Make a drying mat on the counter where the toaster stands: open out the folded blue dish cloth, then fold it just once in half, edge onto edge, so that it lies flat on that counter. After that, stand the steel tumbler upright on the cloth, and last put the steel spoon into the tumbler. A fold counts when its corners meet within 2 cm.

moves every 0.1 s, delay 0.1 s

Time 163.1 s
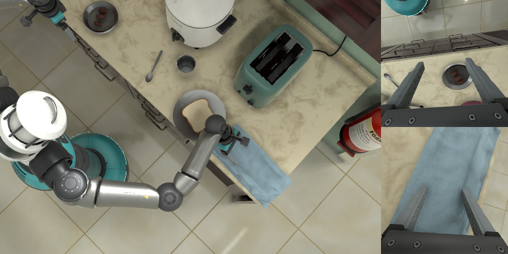C579 R550843295546585474451500413064e486795254 L393802394501600500430500571080e329766390

R500505500
R500500500
hold
hold
hold
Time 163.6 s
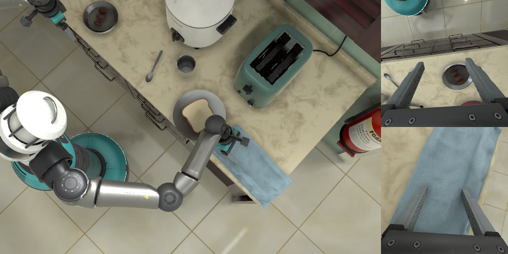C579 R550844295546585474451500413064e486795254 L393802394501600500430500571080e329766390

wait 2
R499500501500499500500
R498501505500498500500
R496501508500498500500
R495501511500497500500
R495502512500497500500
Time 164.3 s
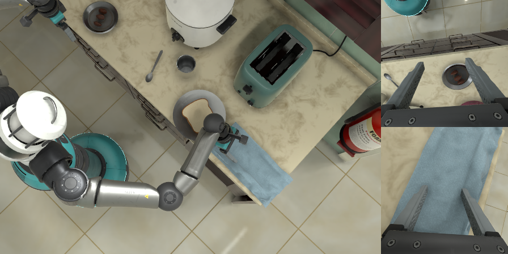C579 R548844298547585476454500411064e486796254 L393802394501600500430500571080e329766390

R496502511500497500500
R496502509500498500500
R498502506
hold
hold
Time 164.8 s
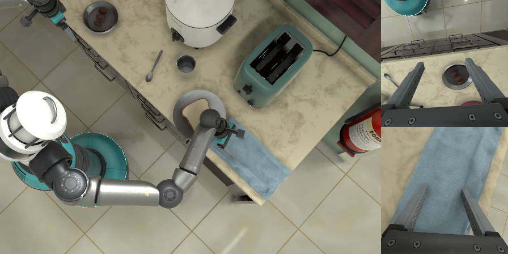C579 R547844302548585477456501410064e487796256 L392802394501600500430500571080e329766390

R500499500
R500493500
R500485500500499501490
R495477502500499501484
R489472505499498500500
R480472511499496500500
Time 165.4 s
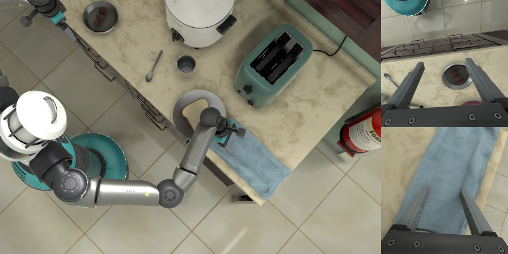C579 R545837303547585478458500409050e487793256 L393802394501600500429500571080e329766390

R474474514500495500500
R477480512500495500500
R484487508500497501500
R492494504500499501500
hold
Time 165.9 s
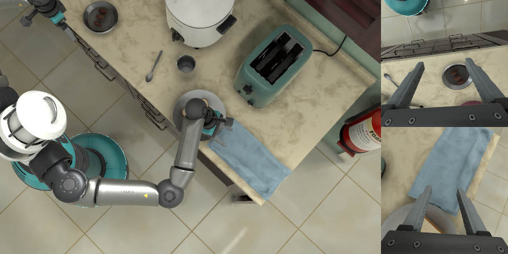C579 R535826308549585481465500407048e487790256 L393802394501600500430500571080e329766390

hold
hold
R506501494500498500465
R514502486500495500500
R524504475500493499500
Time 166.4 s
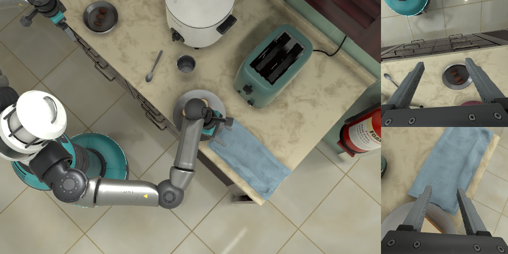C579 R537826306550585483468499405039e487790253 L393802394501600500430500571080e329766390

R531505467500490499500
R535506462500488499500
R536508461500487499500
R537511461500486499500
R537513462500484499500
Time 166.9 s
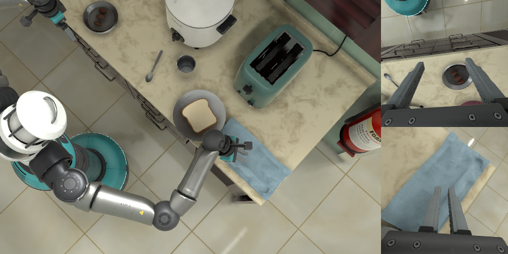C579 R556830286554584494489500401013e484790237 L393802394501600500429500571080e329766390

R535514464499483499500
R531514467499483499500
R524511474499487499500
R516507482499491499500
R508504492
